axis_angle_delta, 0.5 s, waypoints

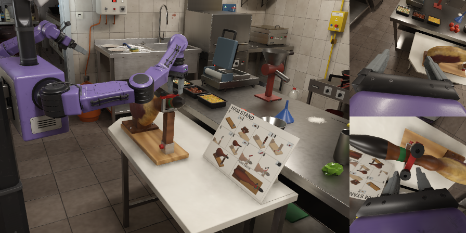R 619 -194 346, 1 1 -100, -41 91 0, 44. L 425 441 435, 82 -1 -58, -1 -100 0, 94. Base. Camera -222 -1269 774, 57 73 -38, 80 -60 4

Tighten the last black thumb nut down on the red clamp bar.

right position: 0.0 -0.1 0.1; rotation: -0.01 -0.01 1.00 70.2
left position: 0.0 0.0 0.0
base: 0.0 0.0 0.0
